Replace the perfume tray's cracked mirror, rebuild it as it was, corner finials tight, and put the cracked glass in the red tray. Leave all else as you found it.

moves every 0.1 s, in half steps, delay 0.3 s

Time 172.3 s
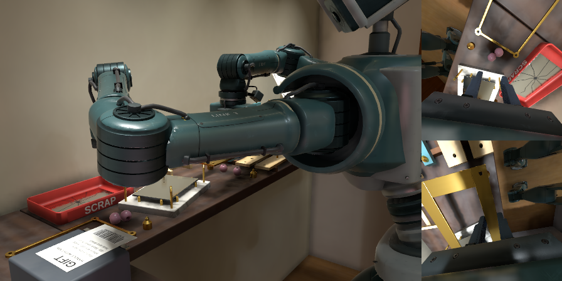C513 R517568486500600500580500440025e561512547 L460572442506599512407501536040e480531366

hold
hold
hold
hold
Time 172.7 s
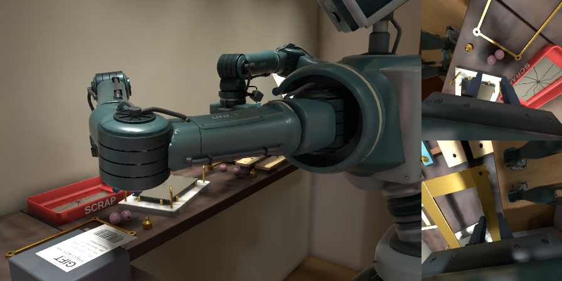C513 R517568486500600500580500440025e561512547 L460574442506599512407501536040e480531366

hold
R502498500
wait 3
R500500502 L502516504500502502500
L503534508502502502500
L503542508502502502500
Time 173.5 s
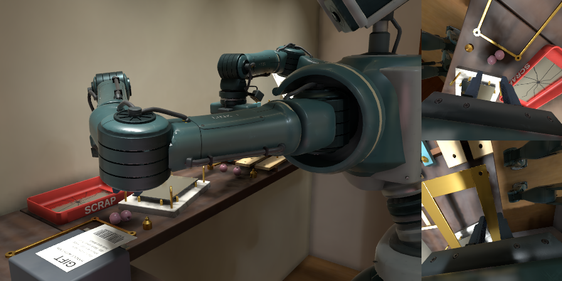C513 R517568485500600500580500440025e562512547 L460574442506599512407501536040e480531366

L503540506
L502536502
L502530502500502500500
L503518508e496496504
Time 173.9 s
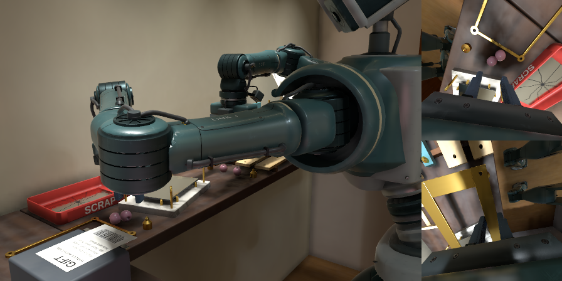C513 R517568486500600500580500440025e562512547 L460580444505599512407500537040e480533366

L508506517
L511500527500504500500
L516500534502508500500
L518498540502512500500
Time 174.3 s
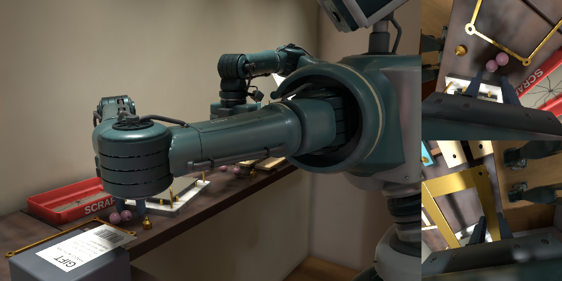C513 R517568486500600500580500440025e562512547 L461586445505599512407500538040e480533367

L520498540502512500500
L520498538502512500500
R500498500 L520500538502510498500
L521498540502512498500
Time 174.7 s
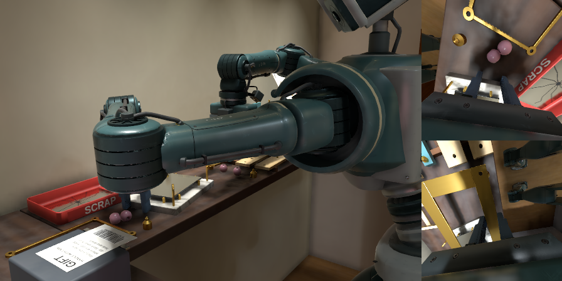C513 R517568486500600500580500440025e562512547 L463586450505599511410500543040e477534372

L521498540502512500500
L521498540504512500500
L522500538504512500500
L522500538502512498500
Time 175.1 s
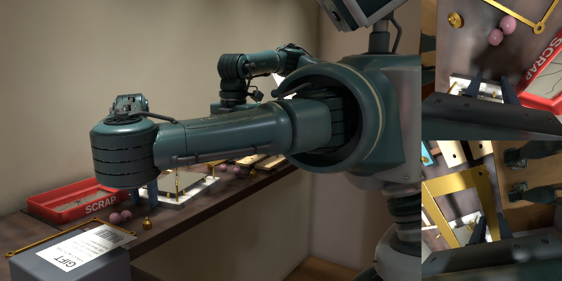C513 R517568485500600500580500440025e562512547 L466586457506599511413500549040e474535378

L522498538502512498500
L520498538502510500500
L518498534502510500500
L513498523
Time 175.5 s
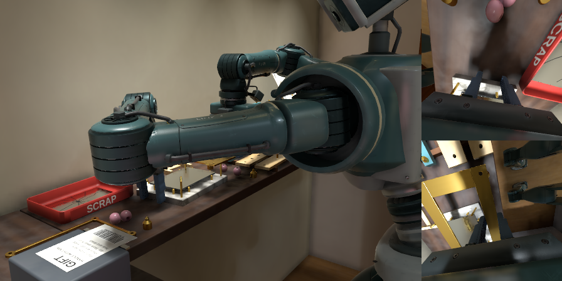C513 R517568485500600500580500440025e562512547 L470586464507599510417500555040e472535384

hold
L500496498
L495494490
L493494491
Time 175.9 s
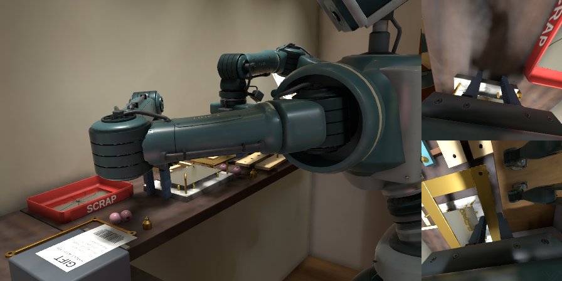C513 R517568486500600500580500440025e562512547 L472586468507599510419500559040e471536388

hold
hold
hold
hold
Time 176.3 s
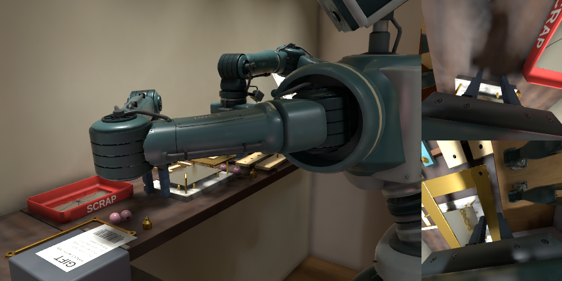C513 R517568486500600500580500440025e562512547 L471585467508599511420500560040e472535387

R481496494 L500482498
R458492488 L498464496500502502494e500478496
R436488483500498500500 L487454477497510506500
R428488482 L477456452491520513500
R440498484 L464462428488530517500
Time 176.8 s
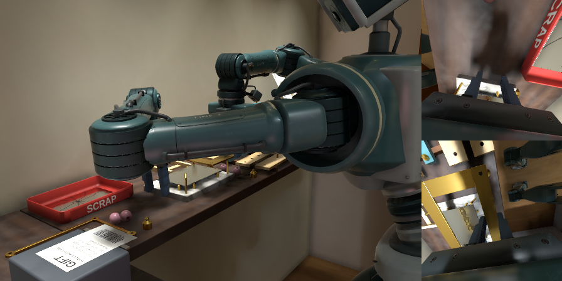C513 R513568484500600500580500440025e559512544 L471581467508599511420499560038e472534386

R463512490502498502500 L454470414484538522500
R483512496 L451476407483540524500
R494506499500500502500 L451480407480540522500
L457494416480536518500
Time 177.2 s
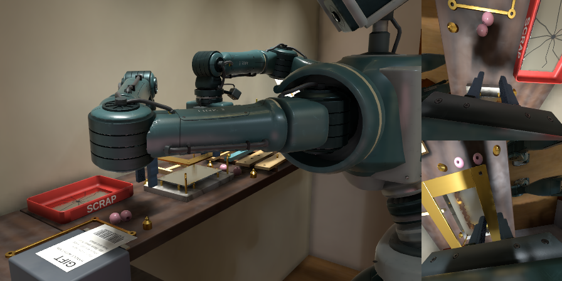C513 R501568481500600500581500441025e553513536 L464573453497600503434496575034e474530378

L464508430482530516500
L477524456489518509500
L490528481494508505500
L498520496
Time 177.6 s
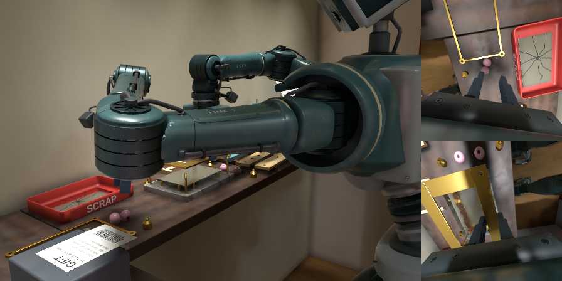C513 R500568481500600500581500441025e553513536 L456571438484599494454498589034e478529370

L500508500
hold
R500498500
hold
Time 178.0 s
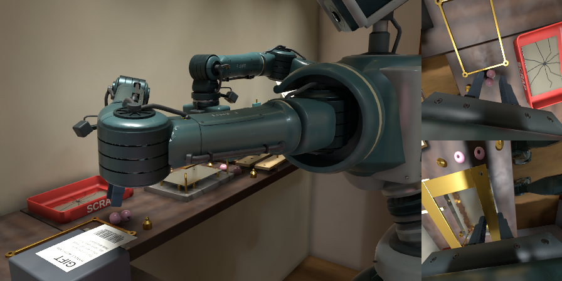C513 R501568481500600500581500441025e553513536 L454576434481598491459500591034e480530366

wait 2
R500508500
R502514500
R502516500
R500512500
R498510500
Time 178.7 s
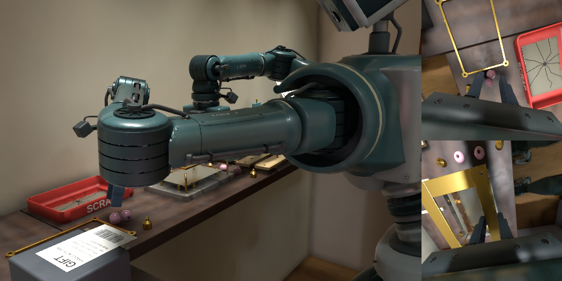C513 R501570481500600500581500441025e553514536 L454576434481598491459500591034e480530366

R498508500
R500506500
hold
hold
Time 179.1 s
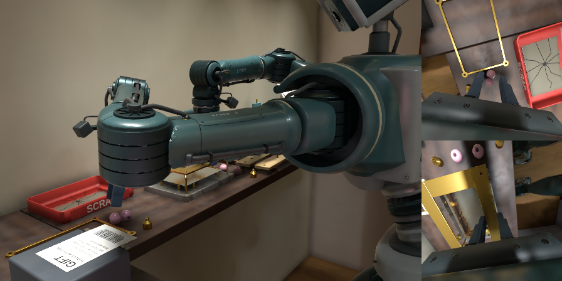C513 R501572481500600500581500441025e553515536 L454576434481598491459500591034e480530366

hold
R500510502
R500524502
R500532500
R500532500
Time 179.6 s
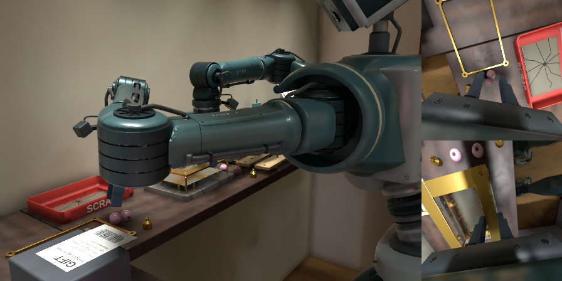C513 R501573481500600500581500441025e553516536 L454576434481598491459500591034e480530366

R500526500
R500518500
R500508500
R500502500
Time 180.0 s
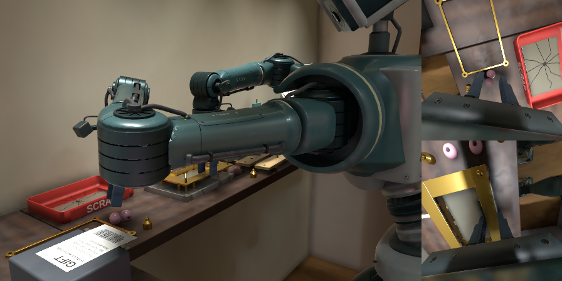C513 R501580481500600500581500442025e552519537 L454576434481598491459500591034e480530366

hold
hold
R508500495
R515500488
R520500484
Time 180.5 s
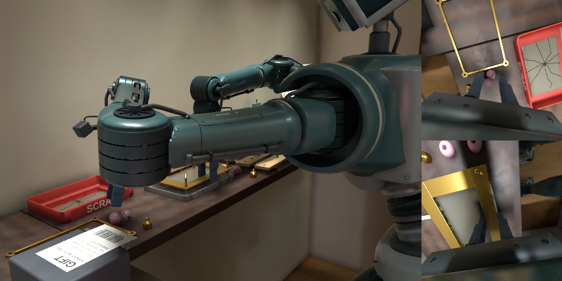C513 R501581481500600500581500442025e552520537 L454576434481598491459500591034e480530366

R528500479
R528500479
R524500479
R524500479
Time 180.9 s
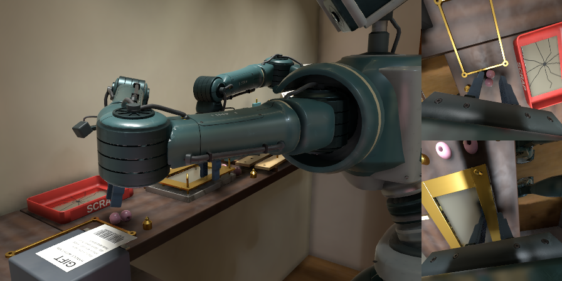C513 R504581479499600501581501441025e552519537 L454576434481598491459500591034e480530366

R524500481
hold
R507500493
hold
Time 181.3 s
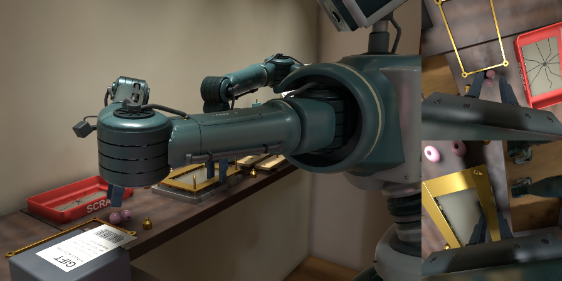C513 R507581477499600501581501441025e553519537 L454576434481598491459500591034e480530366

hold
hold
R500498500500500500500
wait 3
R500500500500500500515
hold
hold
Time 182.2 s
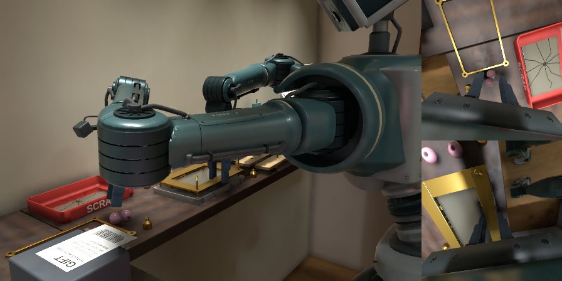C513 R508581476499600500581501441025e553519537 L454576434481598491459500591034e480530366

hold
R502494498
R504478496500500498500
R504460498 L500500500498500504500
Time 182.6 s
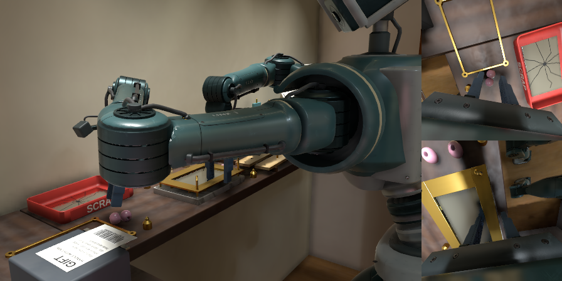C513 R508581476499600500581501441040e553519537 L454576434481598491459500591034e480530366

R504442504 L500500500494500515500
R508438521500498500496 L500502500489500525500
R522458554500496500500 L500502500484500536500
R533482583500494498500 L500502502484500538500
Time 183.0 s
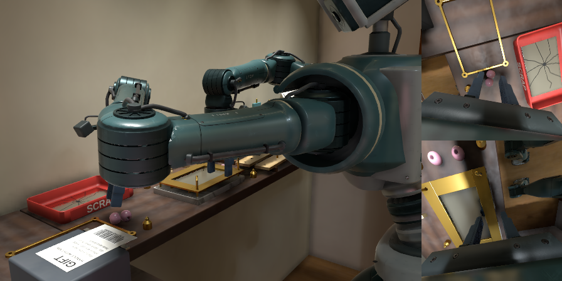C513 R508573476500600500581500441040e553515537 L454576434476597489459500591034e480530366

R537496597500494498500 L500502502485500532500
R537502595500494500500 L500504500490500521500
R537508595500494500500
R533520581
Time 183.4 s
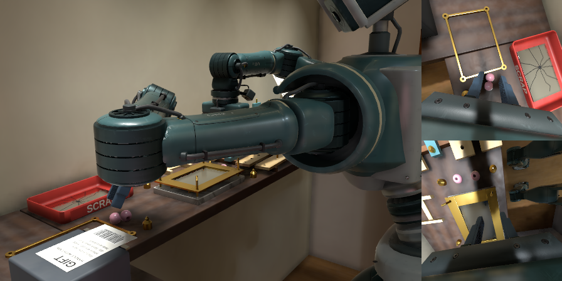C513 R514568491500600500583500444036e563513548 L454576434454586479459500591034e478531370

R522546554500498498500 L500500500500500500500
R509560525 L500500500
R503556508
R500538502
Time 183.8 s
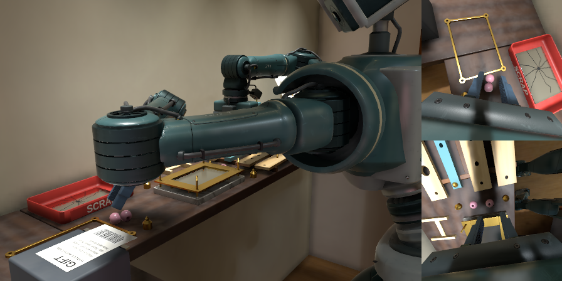C513 R520572507500600500585500447036e575517560 L454577434450584478459500591034e477532371

R500518500
hold
hold
hold
